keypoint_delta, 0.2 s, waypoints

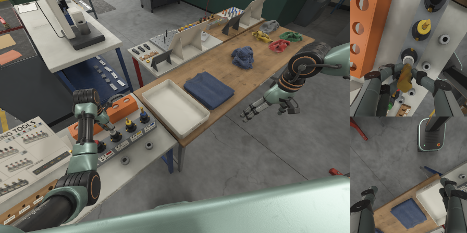R 337 455 326, 0 100 0, -99 0 -16, 126, tips 0 -75 146, 12 74 147, -12 74 147. L -345 652 384, -4 100 4, 87 5 -49, 3, tips 0 12 145, 12 -18 147, -12 2 143. Base. Camera 875, 0 82 57, 100 0 0

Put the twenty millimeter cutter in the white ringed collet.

R500500500i500500500m500500500 L500505499496499502504500498t500491496i500515494m500501500 B500500500
